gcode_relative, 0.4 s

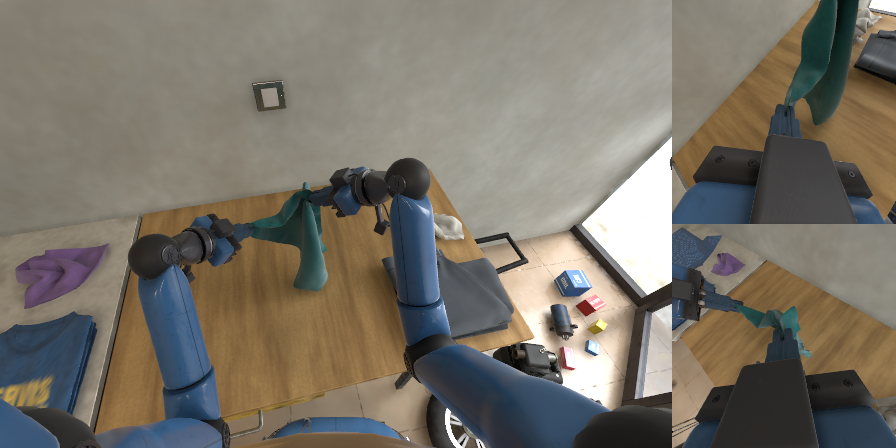R 559 39 1169, 38 71 -59, 89 -46 0, 3. L 523 207 1098, 69 -39 -61, -67 -66 -34, 2. Base. Head 0 52. Camera 106 0 1652, 62 0 -78, 0 -100 0

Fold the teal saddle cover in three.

T1 G91 G1 X0.6 Y-9.0 Z-11.8 A-0.9 B0.4 C2.7 S5.1
T2 G91 G1 X-3.0 Y5.3 Z29.1 A7.3 B3.3 C-2.0 S0.0
